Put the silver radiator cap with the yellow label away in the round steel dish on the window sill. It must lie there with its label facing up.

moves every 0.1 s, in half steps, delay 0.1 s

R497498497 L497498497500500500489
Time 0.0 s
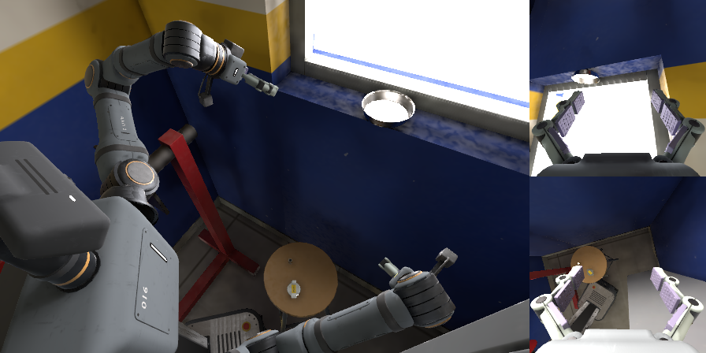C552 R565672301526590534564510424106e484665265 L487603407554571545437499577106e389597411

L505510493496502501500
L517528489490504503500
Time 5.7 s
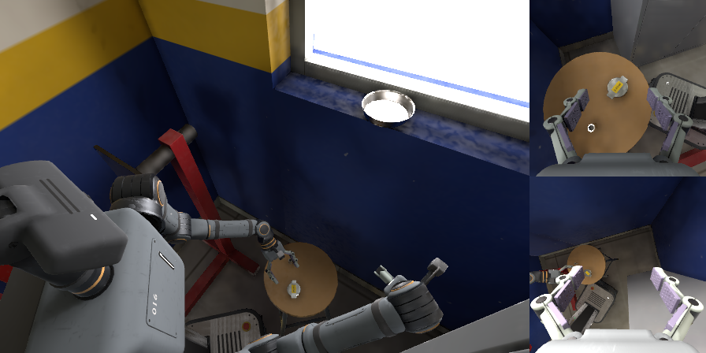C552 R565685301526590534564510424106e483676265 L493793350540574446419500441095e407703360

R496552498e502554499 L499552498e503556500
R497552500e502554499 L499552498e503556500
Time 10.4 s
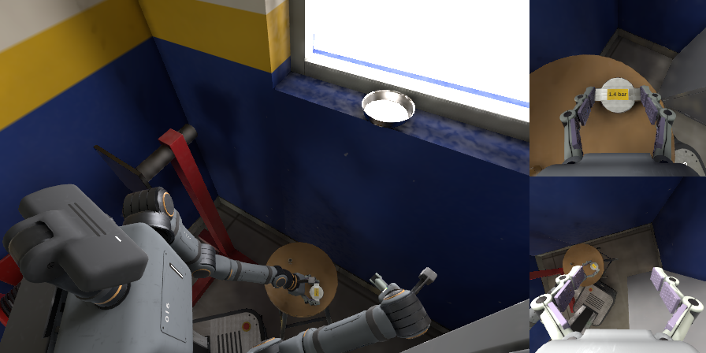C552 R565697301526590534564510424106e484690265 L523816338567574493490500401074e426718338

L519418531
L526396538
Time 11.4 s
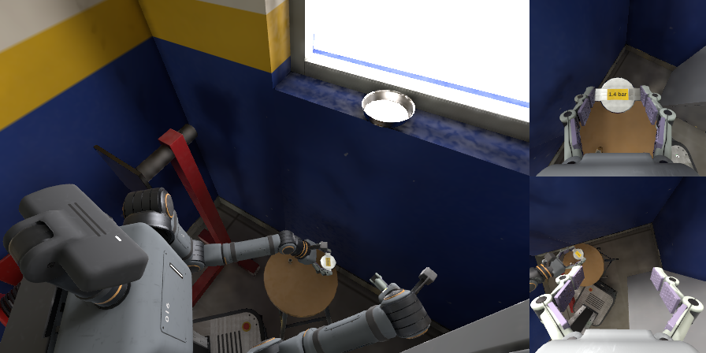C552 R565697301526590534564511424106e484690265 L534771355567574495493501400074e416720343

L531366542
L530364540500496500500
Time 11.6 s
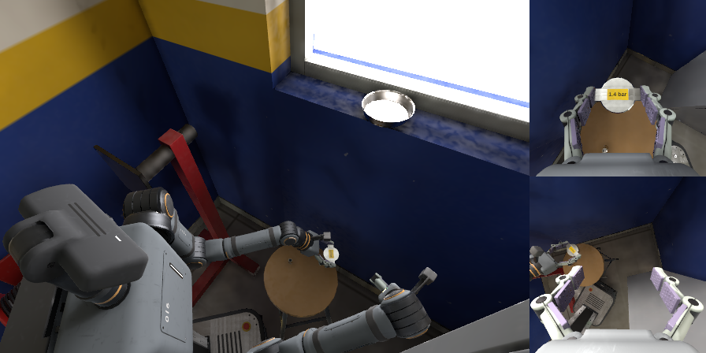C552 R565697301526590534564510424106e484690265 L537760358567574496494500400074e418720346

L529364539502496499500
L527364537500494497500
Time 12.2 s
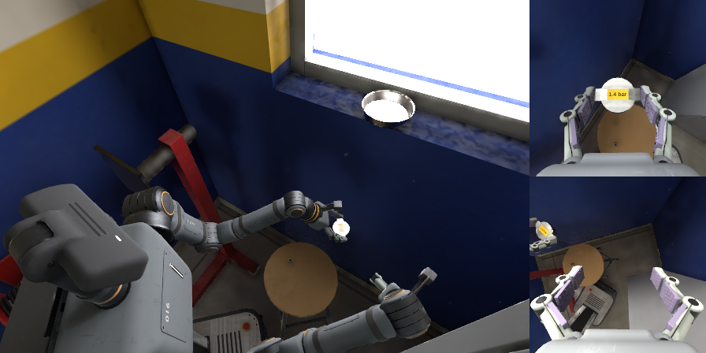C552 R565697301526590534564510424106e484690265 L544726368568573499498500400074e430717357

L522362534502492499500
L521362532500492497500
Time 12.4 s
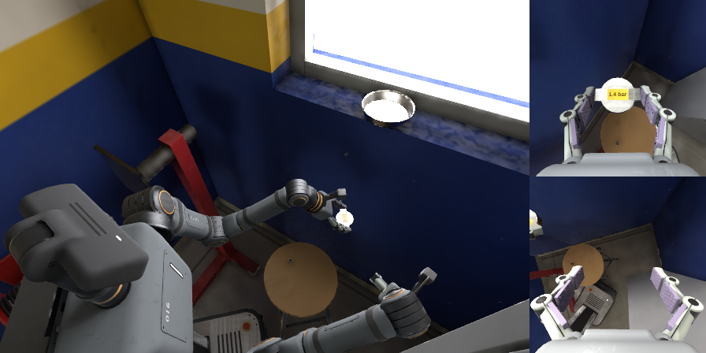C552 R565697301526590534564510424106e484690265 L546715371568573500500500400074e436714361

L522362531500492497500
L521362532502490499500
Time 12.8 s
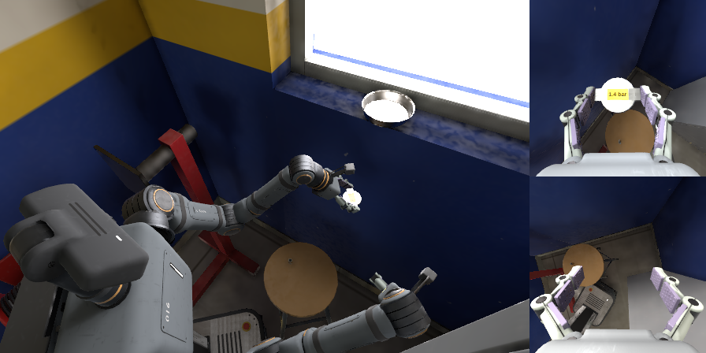C552 R565697301526590534564510424106e484690265 L550693377568573504505500400074e449706368

L518362532500488500500
L518360532502488499500
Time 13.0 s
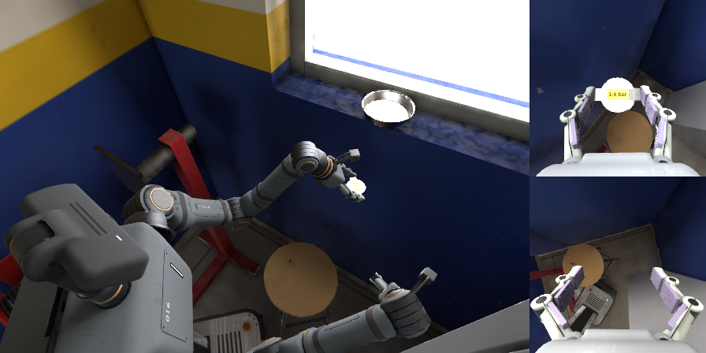C552 R565697301526590534564510424106e484690265 L552684379568573505507500400074e456700370

L518360532502486499500
L519362533502486499500
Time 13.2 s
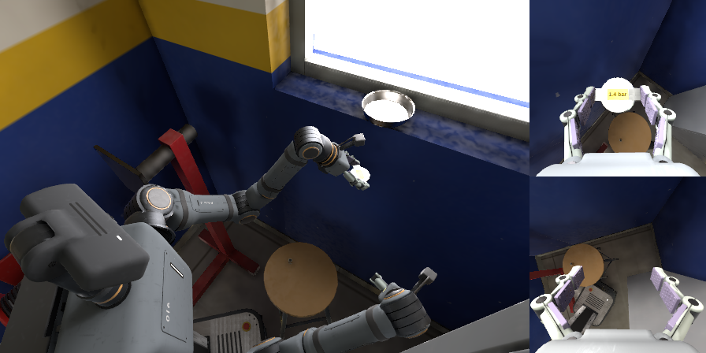C552 R565697301526590534564510424106e484690265 L553673382568573507511500401074e463693371

L520364535500484500500
L521364539500484500500
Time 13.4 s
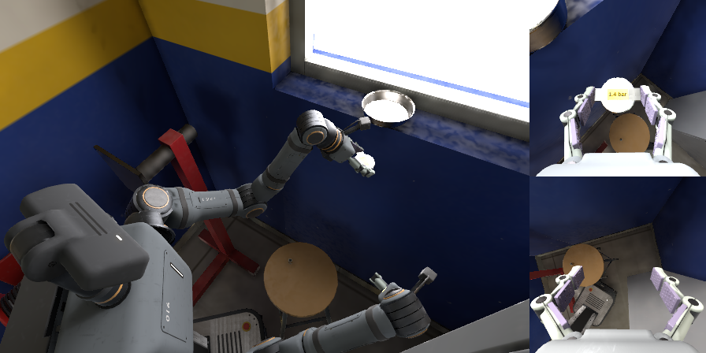C552 R565697301526590534564510424106e483690265 L556659386567573511516500401074e469685371

L522368546500484500500
L528374557500484500500
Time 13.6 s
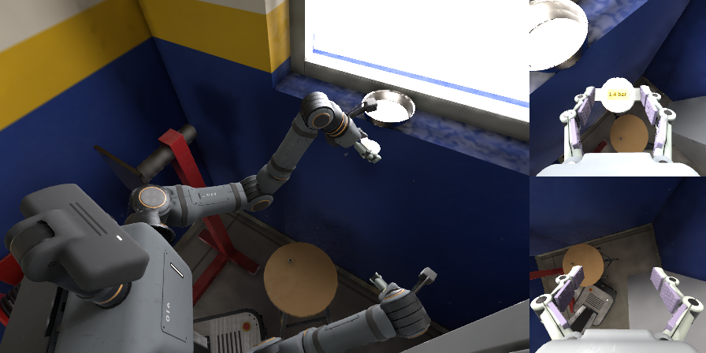C552 R565697301526590534564510424106e483690265 L558648389566574514520500402074e475675372

L534386570502484499500
L543408586502484499500
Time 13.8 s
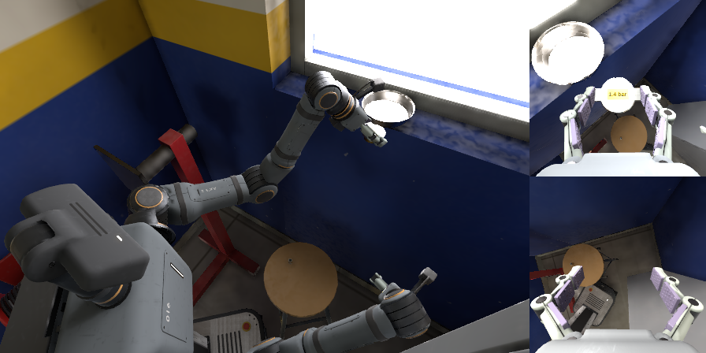C552 R565697301526590534564510424106e483690265 L560637394565574516525500403074e478665372

L549432599502486499500
L552462599502490499500
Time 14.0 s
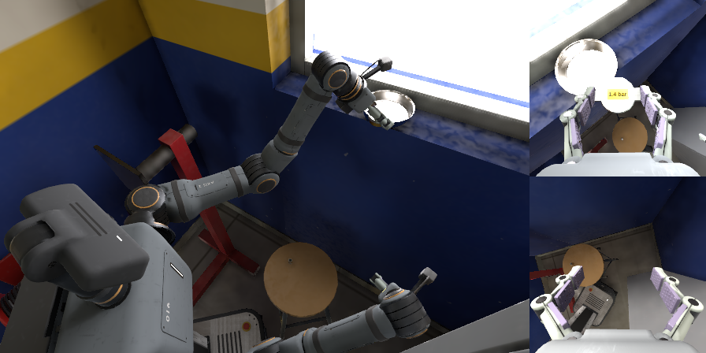C552 R565697301526590534564510424106e483690265 L564630402564575519529500404074e480654373

L547484593502492499500
L535500572
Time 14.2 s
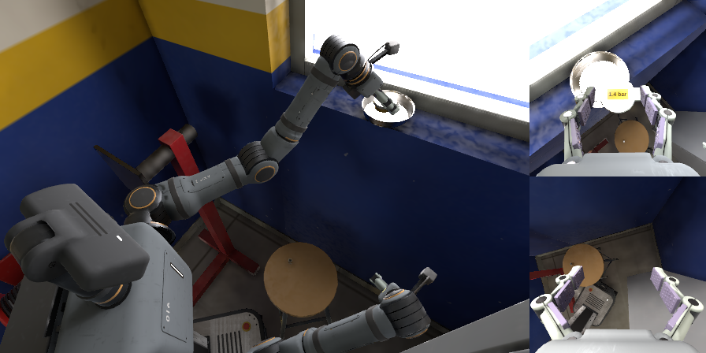C552 R565697301526590534564510424106e483690265 L569627410563575521532500405074e480643375

L523504548
L512504524
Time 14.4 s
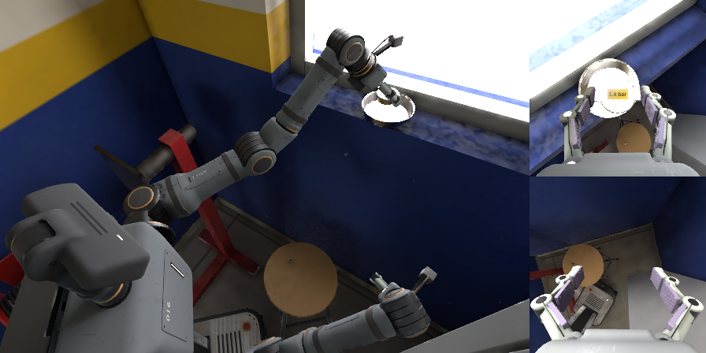C552 R565697301526590534564510424106e483690265 L572627417562575521533500406074e479635376

hold
hold
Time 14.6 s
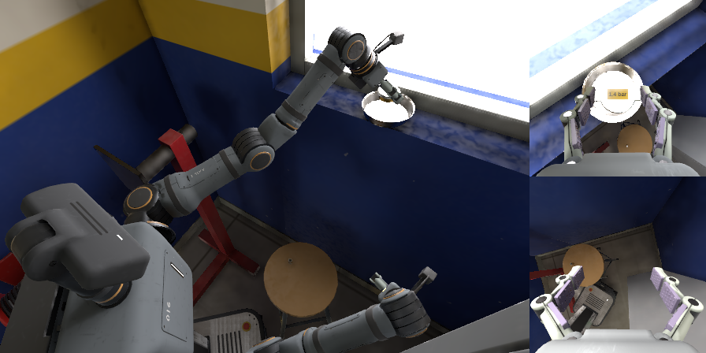C552 R565697301526590534564510424106e483690265 L573627419563575522533500406074e478632376

hold
L496500498
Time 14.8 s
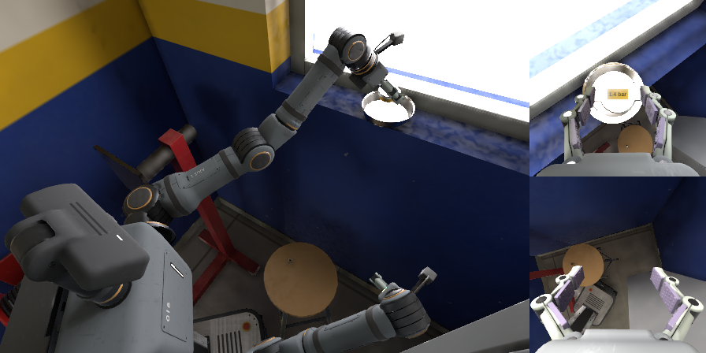C552 R565697301526590534564510424106e483690265 L574627419563574522533500406074e478632376

hold
hold
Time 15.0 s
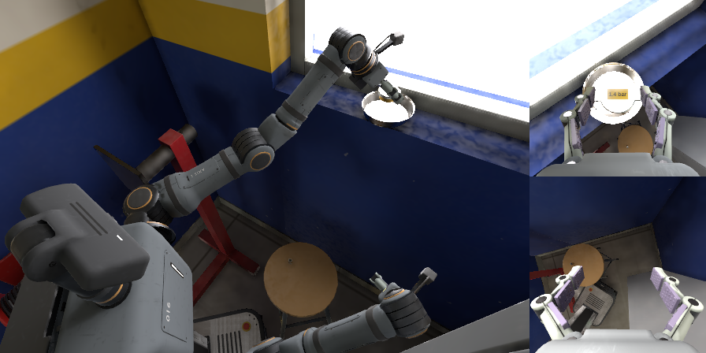C552 R565697301526590534564510424106e483690265 L574628419563574522533500406074e478632376

hold
L494498492
hold
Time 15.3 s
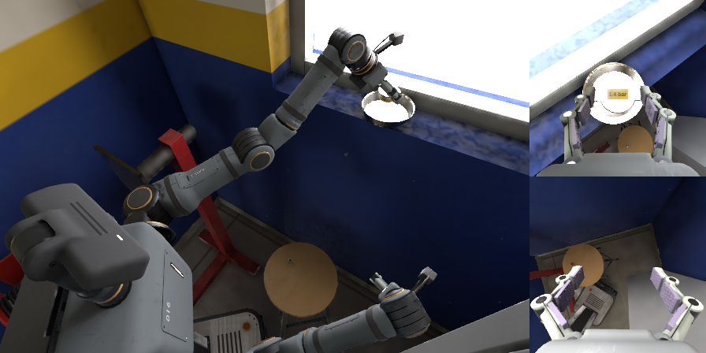C552 R565697301526590534564510424106e483690265 L574628419563574522533500406074e478633377

hold
L493498495
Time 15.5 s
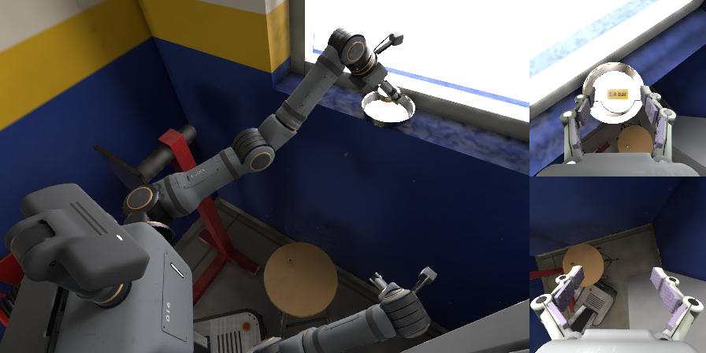C552 R565697301526590534564510424106e483690265 L573628419563574522533500406074e478633376

hold
hold
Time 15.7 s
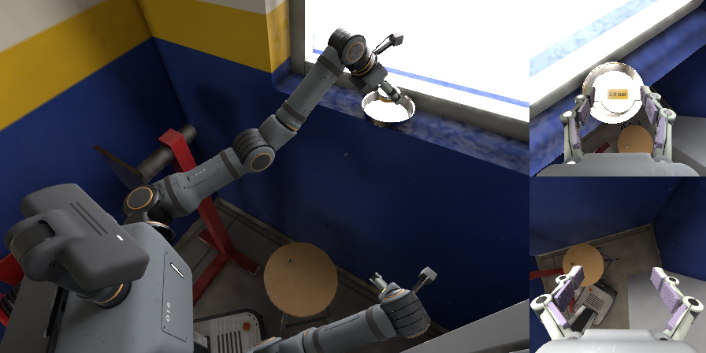C552 R565697301526590534564510424106e483690265 L573628419563574522533500406074e478633376

hold
L504512505
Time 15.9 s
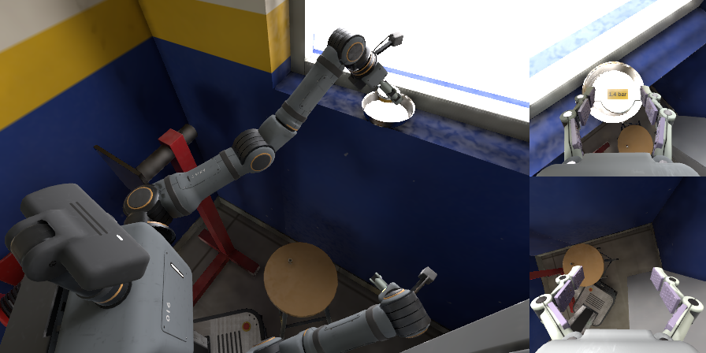C552 R565697301526590534564510424106e483690265 L573628419563574522533500406074e478634377

L512528511
L517550517502502499500
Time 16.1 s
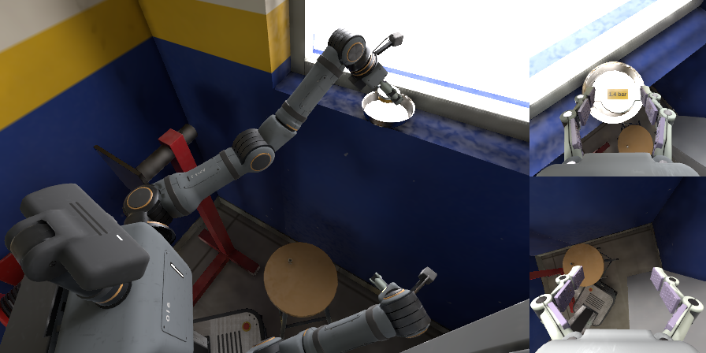C552 R565697301526590534564510424106e483690265 L574629419563575522533500406074e478634377

L518562519
L514564514
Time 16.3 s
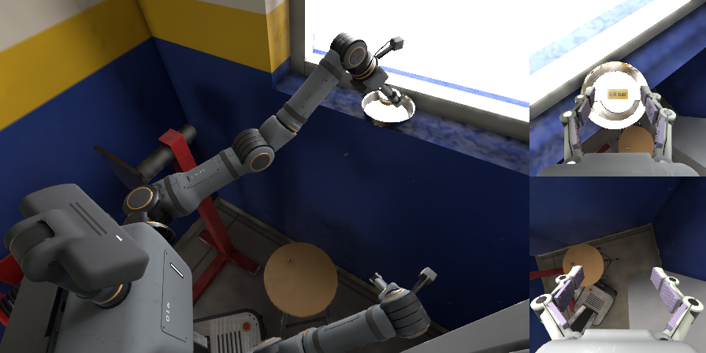C552 R565697301526590534564510424106e483690265 L576633421563574522533500405074e478634377

L508556509
L501542502
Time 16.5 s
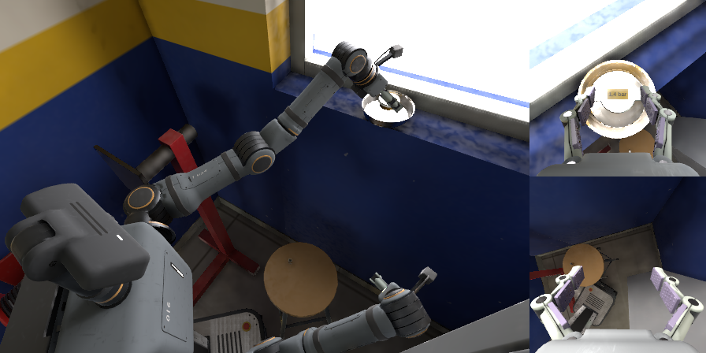C552 R565697301526590534564510424106e483690265 L577639423563574522532500405074e478637378

L496530498
L495520497
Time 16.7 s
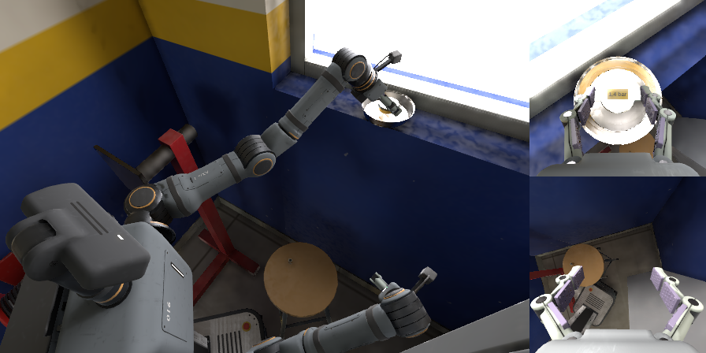C552 R565697301526590534564510424106e483690265 L578643423564574522532500405074e478641378

L495512497
hold
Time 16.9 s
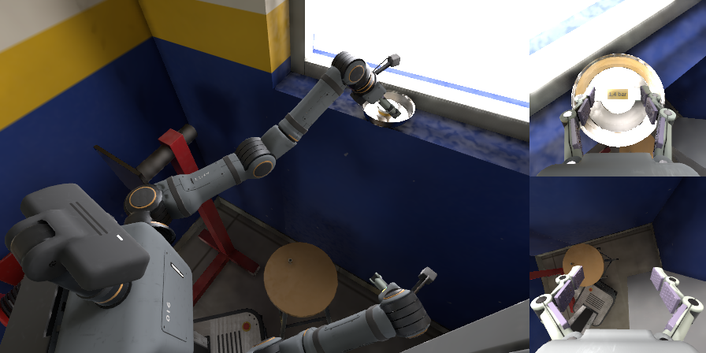C552 R565697301526590534564510424106e483690265 L578644423564574522532501405074e478643379

hold
hold
